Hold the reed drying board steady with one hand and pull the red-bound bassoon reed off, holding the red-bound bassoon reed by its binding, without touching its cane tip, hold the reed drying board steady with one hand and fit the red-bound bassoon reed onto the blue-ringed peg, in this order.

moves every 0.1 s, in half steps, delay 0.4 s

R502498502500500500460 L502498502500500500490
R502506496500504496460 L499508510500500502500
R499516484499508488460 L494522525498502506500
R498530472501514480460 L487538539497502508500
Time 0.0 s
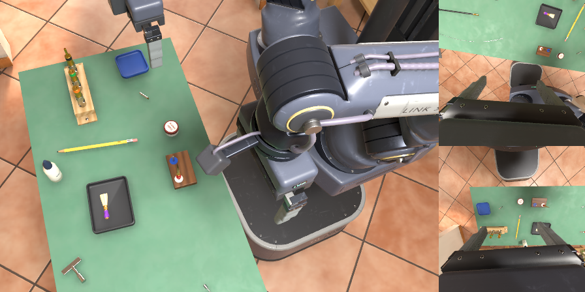C563 R474646375500600500540500408110e520586438 L521637305500600500460500592110e598586318

R499540462502518474460 L482550549495502510500
R499546456502520470460 L480560556495504512500
R499546454500522468460 L478562558495504514500
R499546456500522468468 L478562558495504514500
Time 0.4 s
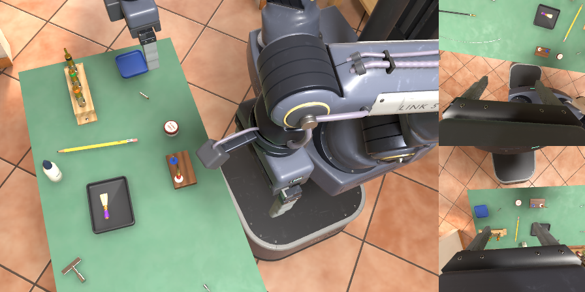C563 R474650371509600500534497406079e517588433 L520642310497600499461500592100e599586319

R501546458502522470500 L480562556497504514500
R501548458502522470500 L480562554497504514500
R501548456500522468500 L478564552495504514500
R501548458500522470500 L476566550495504512500
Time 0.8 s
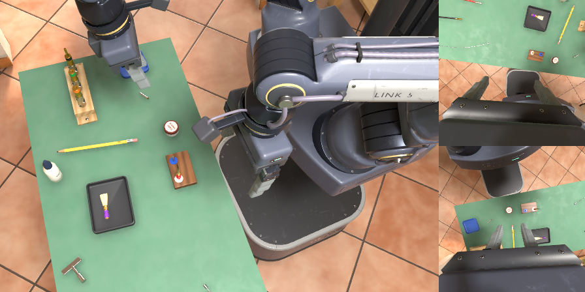C563 R473660361532595498517492402024e506595421 L514656322487599495463500593100e599586319

R505550460500522470500 L477568548495504512500
R507550461500522470500 L477568544495504514500
R507552463500522468500 L477570540495504514500
R510552467500522470500 L476574534497504514500
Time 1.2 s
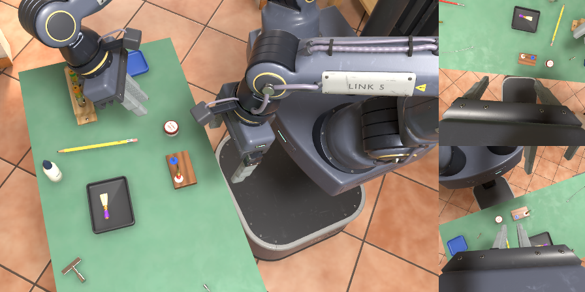C563 R473671352552585492498492400021e495606412 L509670333477597492466500594100e593586319

R512552471500522470500 L476576528497504514500
R514546477500520472500 L479566520495504512500
R515540485500516478500 L483554511497502510500
R511524491501510486500 L488536505498502506500
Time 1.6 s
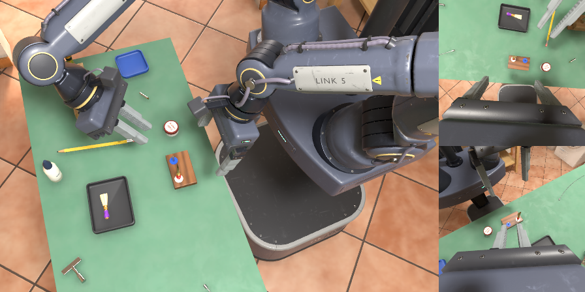C563 R474683343569570482480495402021e487618407 L504686341467594489469500595100e581586320

R508512497 L496518500
R504504500500502498500 L500506500
hold
hold
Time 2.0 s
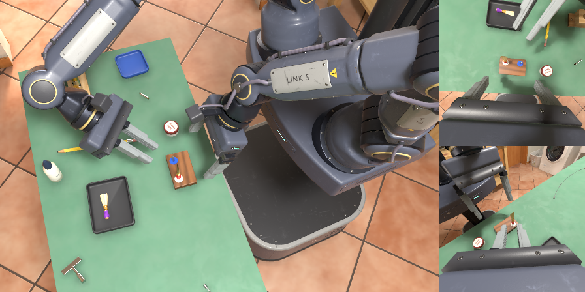C563 R477691339577558474468500405021e482626406 L500699344461591488471500596100e568587324

L500498500
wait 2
R504498502 L502498500
hold
R502498502
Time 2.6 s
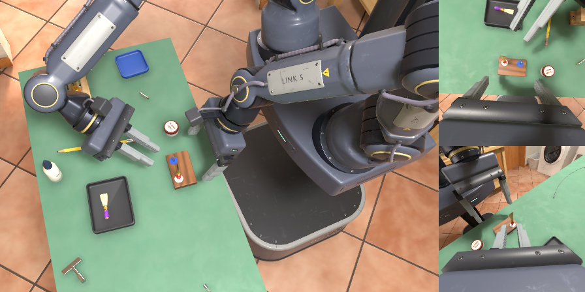C563 R477692339577557473467500405021e482626406 L499700344460591488471500596100e567587324

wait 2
R506506500 L496510500500500502500
R512514497 L490524497
R516520495 L484538495
R520524495 L480544495
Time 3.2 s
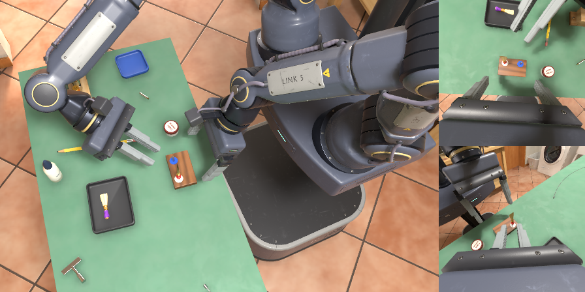C563 R477692339577557473467500405021e482626406 L499699344460591488471500596100e567587324

R522526494 L482538495
R524526494 L488530497498500502500
R524526492 L494518498
R526524492 L498508500500500500460
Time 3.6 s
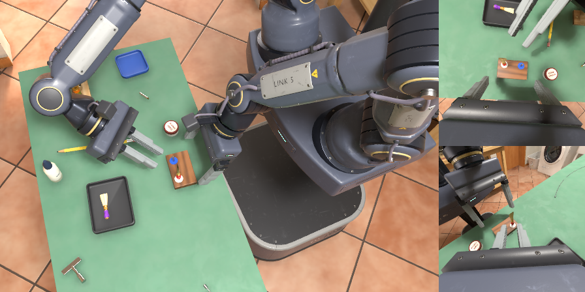C563 R480696338577557473467500405021e482627405 L496706343460591488471500596100e558590327

R527522492 L500500500500500500460
R526522492 L500498500500500500460
R522518494
R518512497 L502500502500500500460
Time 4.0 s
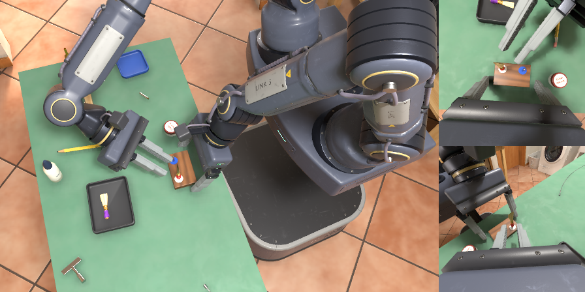C563 R485702337578557473467500405021e482628404 L494712342459590487471500596100e553591330

R510506497 L502502502500500502460
R506502500 L502504502500500500490
L502504500500500500490
L502504500500500500490
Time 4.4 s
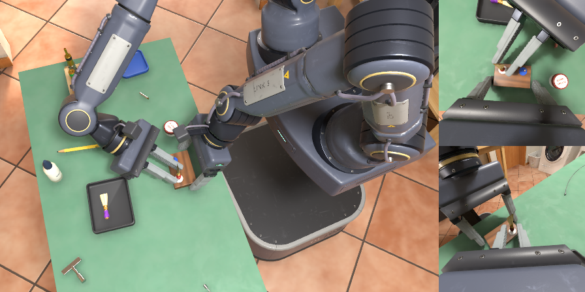C563 R490706335578557473467500405021e483628403 L493712342460591488471500596080e553592330

hold
hold
hold
hold
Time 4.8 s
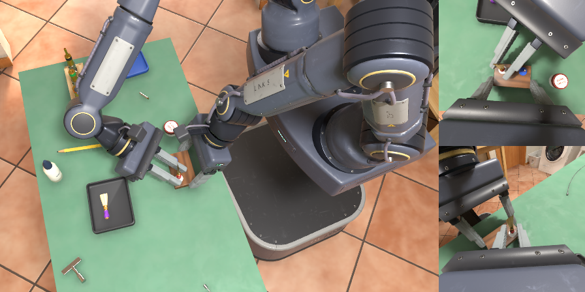C563 R491707335577557473467500405021e483628402 L493712342459590488471500596079e552591330

hold
R500498500500500500493
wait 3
R502498502500500500494
R502498502500500500495
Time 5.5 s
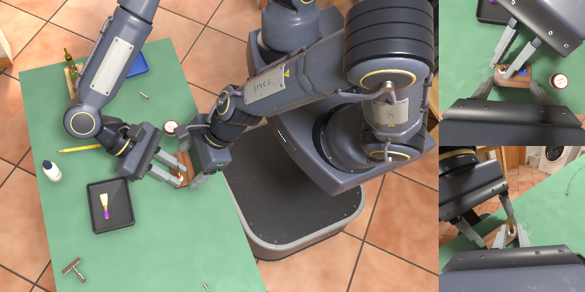C563 R490707335577557473467500405021e483628402 L493712342459590488471500596079e553591330

R502498500500500500497
hold
R502498500498500500497
R502498500498500500497
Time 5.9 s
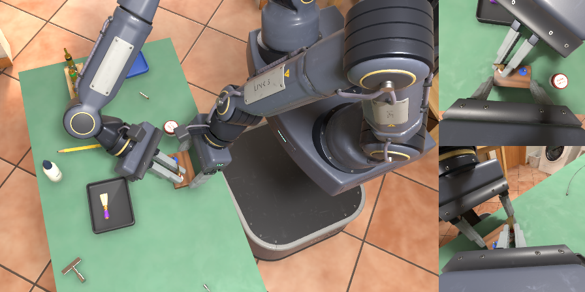C563 R490707335578557473467500405010e483628402 L493712342459590487471500596079e553591330

R502498500500500500497
R502494500500500500497
R502490500500500500497
R502484500500500500497
R502482500500500500497
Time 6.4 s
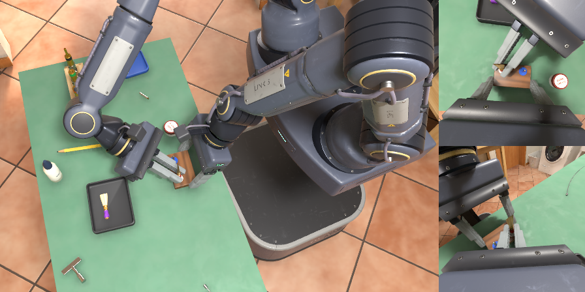C563 R490707335578557473467500405009e483628402 L493712342459590487471500596079e553591330

R502480500500500500497
R502484500500500500497
R500488502500500500497
R500490502500500500497
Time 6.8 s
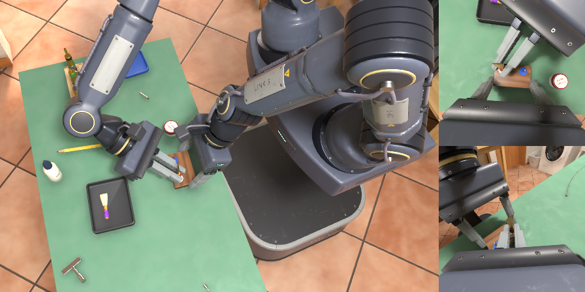C563 R490705335577557473468500405009e483627403 L493712342459590487471500596079e553591330

R500494502500500500497
R502498500500500500497
R502500500500500500497
R502498500498500500497
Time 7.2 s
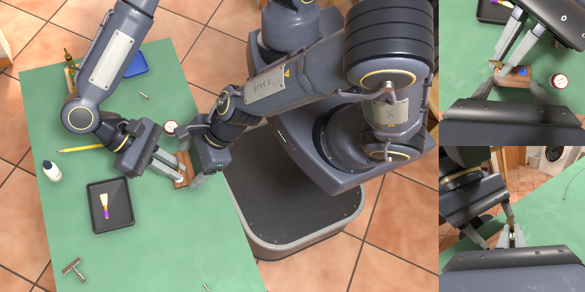C563 R490702335578557474468500405009e484625403 L493712342459590487471500596079e553591330

R502498502498500500497
R502498502500500500497
R500500504500500500497
R497498512500500500497
R495498520500502500497
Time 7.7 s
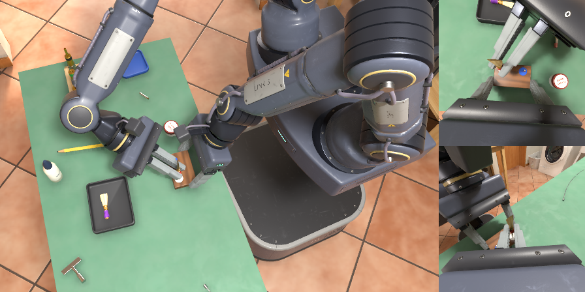C563 R490701335578557473468499405009e484625404 L493712342459590487471500596079e553591330

R494498527
R490500531500500500497
R490500535
R492502531
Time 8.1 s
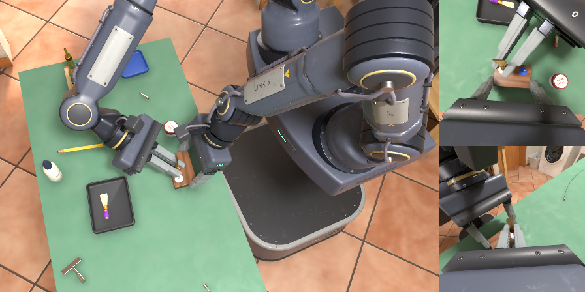C563 R490701337577557473467500406009e483624405 L493712342459590487471500596079e553591330

R496504522
R497504514
hold
R500500502500500500497
